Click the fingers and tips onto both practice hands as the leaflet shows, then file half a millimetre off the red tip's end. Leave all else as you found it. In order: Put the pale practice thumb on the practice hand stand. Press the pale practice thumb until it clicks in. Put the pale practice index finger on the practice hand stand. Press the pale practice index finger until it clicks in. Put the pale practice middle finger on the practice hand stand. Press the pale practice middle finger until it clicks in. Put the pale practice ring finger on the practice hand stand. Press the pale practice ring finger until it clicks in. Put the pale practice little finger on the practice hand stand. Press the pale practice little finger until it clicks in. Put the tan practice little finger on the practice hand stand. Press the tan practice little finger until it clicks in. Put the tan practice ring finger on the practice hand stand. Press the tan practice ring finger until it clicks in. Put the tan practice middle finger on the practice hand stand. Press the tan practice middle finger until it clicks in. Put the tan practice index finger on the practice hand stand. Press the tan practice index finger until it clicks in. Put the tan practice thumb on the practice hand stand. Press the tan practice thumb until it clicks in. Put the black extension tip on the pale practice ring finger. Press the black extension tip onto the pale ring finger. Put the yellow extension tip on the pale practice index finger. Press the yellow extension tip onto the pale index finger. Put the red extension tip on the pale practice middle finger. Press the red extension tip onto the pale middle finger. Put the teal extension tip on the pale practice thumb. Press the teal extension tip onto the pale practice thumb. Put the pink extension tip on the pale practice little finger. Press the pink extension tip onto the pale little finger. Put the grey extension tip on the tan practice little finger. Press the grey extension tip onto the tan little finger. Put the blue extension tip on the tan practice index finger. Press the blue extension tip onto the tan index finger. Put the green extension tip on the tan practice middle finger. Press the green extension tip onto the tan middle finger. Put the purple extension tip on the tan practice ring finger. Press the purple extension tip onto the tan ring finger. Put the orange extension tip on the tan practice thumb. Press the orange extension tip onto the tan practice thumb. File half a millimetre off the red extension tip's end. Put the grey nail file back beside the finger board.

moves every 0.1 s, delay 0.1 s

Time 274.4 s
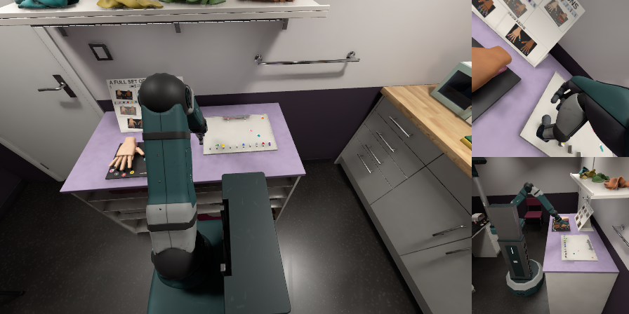C552 R452677420500600499494501600018t517524606i517571608m506543574e457558334 E406552

B454500500
B459500500
B466500500
B473500500
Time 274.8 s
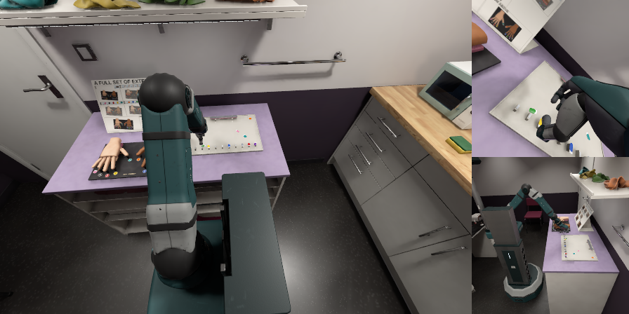C552 R452677420500600499494501600018t517524606i517571608m506543574e458558334 E406552

B481500500
B488500500
hold
hold
